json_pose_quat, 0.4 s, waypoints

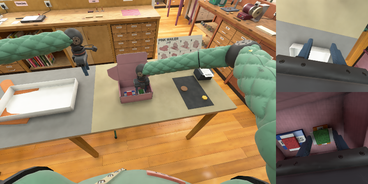R 749 5 29, 0 1 -100, 24 -97 -1, 57. L 709 353 256, -4 -1 -100, -97 -22 4, 50. Base. Head 2 50. Camera 143 7 751, 63 2 -77, 4 -100 0
{"right": {"position": [0.749, 0.005, 0.029], "rotation": [0.004, -0.992, -0.123, 0.002], "gripper": 0.057}, "left": {"position": [0.709, 0.353, 0.256], "rotation": [0.015, 0.782, -0.622, -0.013], "gripper": 0.050}, "base": [0.000, 0.000, 0.000], "head": [0.039, 0.873]}

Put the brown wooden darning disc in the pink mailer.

{"right": {"position": [0.748, 0.004, 0.034], "rotation": [0.004, -0.992, -0.123, 0.001], "gripper": 0.069}}
